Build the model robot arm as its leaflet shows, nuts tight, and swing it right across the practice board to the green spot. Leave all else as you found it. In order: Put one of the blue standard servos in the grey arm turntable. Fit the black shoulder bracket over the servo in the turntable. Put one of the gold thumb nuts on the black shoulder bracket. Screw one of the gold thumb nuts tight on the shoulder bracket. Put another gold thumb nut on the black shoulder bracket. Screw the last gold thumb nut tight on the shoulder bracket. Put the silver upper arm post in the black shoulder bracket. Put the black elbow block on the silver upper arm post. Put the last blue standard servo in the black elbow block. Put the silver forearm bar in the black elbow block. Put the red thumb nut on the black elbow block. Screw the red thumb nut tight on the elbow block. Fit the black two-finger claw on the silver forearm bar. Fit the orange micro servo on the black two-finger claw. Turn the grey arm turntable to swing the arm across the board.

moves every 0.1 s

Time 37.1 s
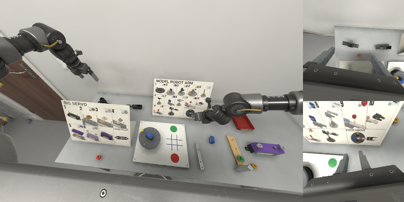C550 R574647341491586549598500518032e634554296 L393608391508597525596499473110e378533314 E505550

hold
hold
L500517499501500501487
L499535499501500501461
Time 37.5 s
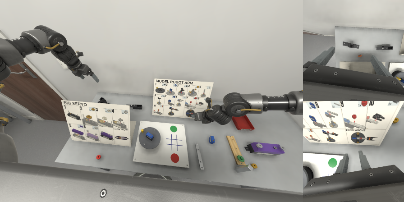C550 R574647341491586550598500518032e634554296 L393611391507596526596500473110e377535314 E505550

L499547499501500500500
L499549500501500500460
L500553499501500500465
L501551499500500500500
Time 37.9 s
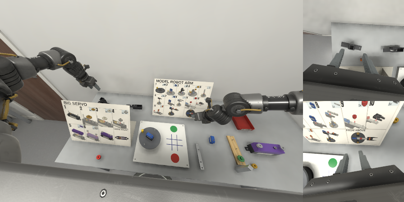C550 R574647341491586550598500518032e635554296 L393634391507596526596501473049e377546315 E505550

L501550500
L501548500499500500500
L501542500
L500532500
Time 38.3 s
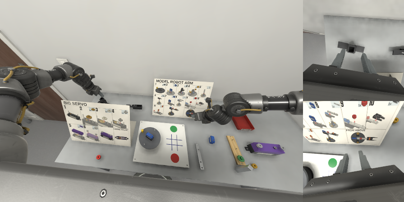C550 R574647341491586549598500518032e634554296 L393653391507597525596500473049e381558318 E505550

L500521500
L500511500
L500505500
L500503500
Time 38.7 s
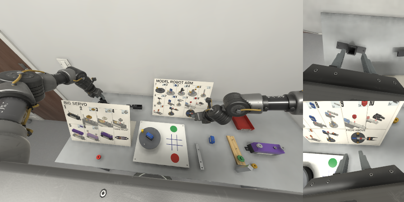C550 R574647341491586550598500518032e634554296 L393658391507597525596501473049e383562318 E505550

hold
hold
hold
L499502501
L498504502500499499500
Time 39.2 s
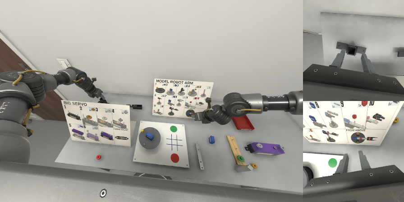C550 R574647341491586550598500518032e634554296 L393659391507597525596501473049e383563319 E505550

L497505502
L497505503
L498507502
L500509501
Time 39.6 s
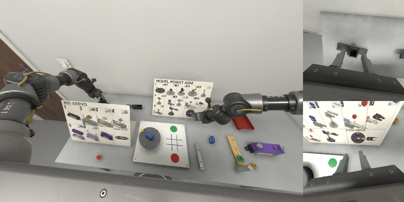C550 R574647341491586550598500518032e635554296 L392661392507597525596500474049e385565319 E505550

L501510501
L501510502
L500509501
L500508501
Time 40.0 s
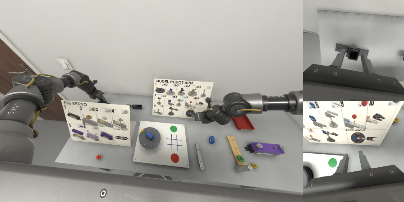C550 R574647341491586550598500518032e634554296 L392665393507597525596500473049e387568320 E505550

hold
hold
hold
L500500500500500500460
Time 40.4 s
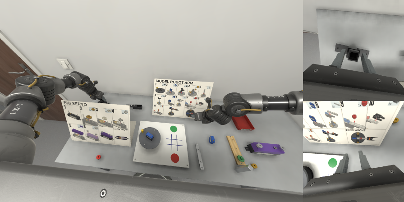C550 R574647341491586550598500518032e634554296 L392667393507597525596500473049e388569321 E505550

L500500500500500500460
L500500500500500500460
L500500500500500500468
hold
hold
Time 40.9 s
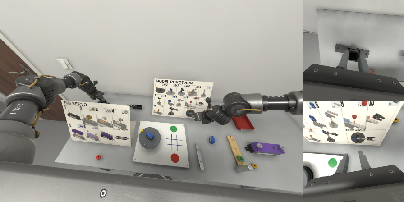C550 R574647341491586550598500518032e634554296 L392667393507597525596500473027e388569321 E505550

hold
hold
L501485499
L506472499500502500500
L522466498502507501500
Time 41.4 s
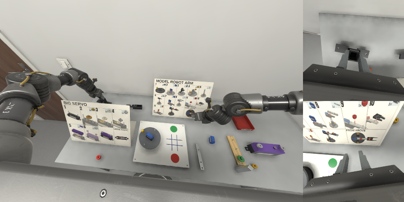C550 R574647341491586549598500518032e635554296 L393661393507597525596500472027e386565320 E505550

L540470495504513501500e490475497
L550472493505517501500e494476500
L552474491504518501500
L551475488504519501500
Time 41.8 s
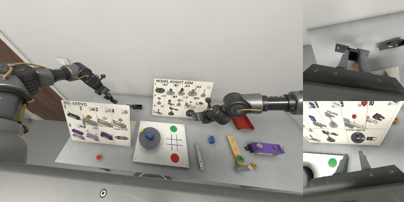C550 R574647341491586549598500518032e634554296 L415648390512595529586505449027e382555319 E505550

L551474486504519501500
L548475484503519501500
L548476483503519501500
L547477481503519501500
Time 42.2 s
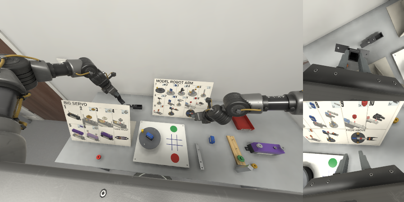C550 R574647341491586550598500518032e635554296 L435638383518593530568510428027e384549320 E505550

L545477479502519501500
L544478477502520501500
L543480476501520501500
L541481474501519501500e515485507
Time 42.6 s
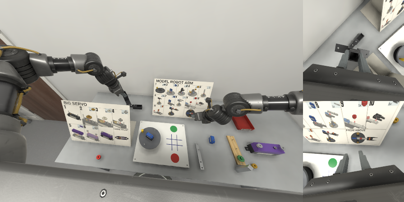C550 R574647341491586550598500518032e635554296 L454629374525593527545513412027e388543322 E505550

L539483472501519501500e514485506
L538485470500519501500e515485506
L536487469500519501500
L534488467500520502500
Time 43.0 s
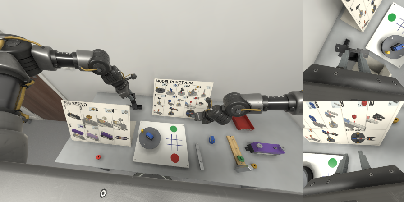C550 R574647341491586550598500518032e634554296 L468623363529593521522515404027e395537325 E505550

L532491465499520502500
L530494464498519502500
L529498463498519502500
L527501461498519502500
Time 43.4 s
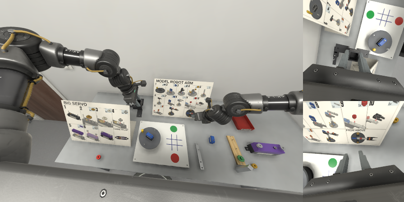C550 R574647341491586550598500518032e634554296 L483621346530595509490513401027e403534328 E505550

L525505459497519502500
L523510457496519502500
L521514456496519503500e528504509
L519519455496518503500e533507508
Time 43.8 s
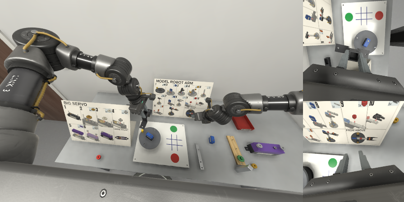C550 R574647341491586550598500518032e634554296 L491625330528596498466508406027e415535332 E505550

L517525455496518503500
L513531458496516503500
L509531466496513503500
L504528480497507502500
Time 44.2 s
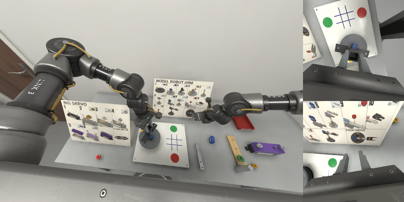C550 R574647341491586550598500518032e634554296 L497638311521597485443500418027e428543335 E505550

L501521492499503500500
L500512499
L500506500500500500500
L500503500
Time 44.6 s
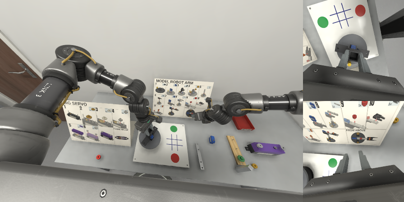C550 R574647341491586550598500518032e635554296 L498643311521597485443500418027e430549336 E505550

L500502500
L500501500
hold
hold
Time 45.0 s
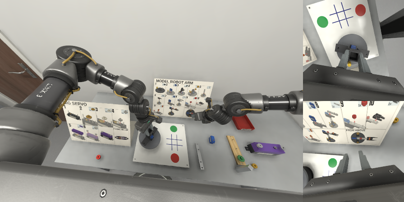C550 R574647341491586550598500518032e634554296 L498644311521597485443500418027e430549336 E505550

hold
L500500500
L500501501
L499503501
L499504500
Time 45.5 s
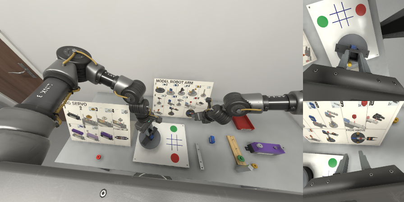C550 R574647341491586550598500518032e634554296 L497645311521597485443500418027e430550336 E505550

L500504499
L500503499
L500503500
L500503500
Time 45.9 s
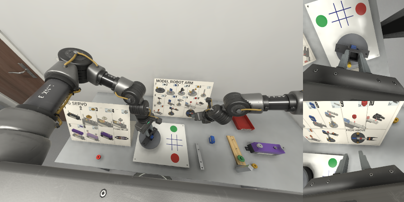C550 R574647341491586550598500518032e634554296 L498646311521597485443500418027e430551336 E505550

L500504500
L499505500
L499505500
L500505500
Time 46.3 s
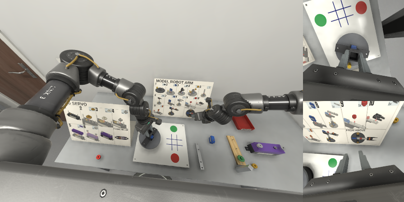C550 R574647341491586550598500518032e634554296 L497648311521597485443500418027e430553336 E505550

L500505500
L500505500
hold
hold
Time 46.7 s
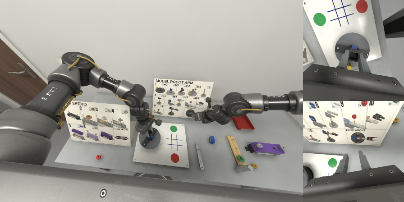C550 R574647341491586550598500518032e634554296 L497650311521597485443500418027e430555336 E505550

hold
L500500499500500499512
hold
L500500500500500500500
hold
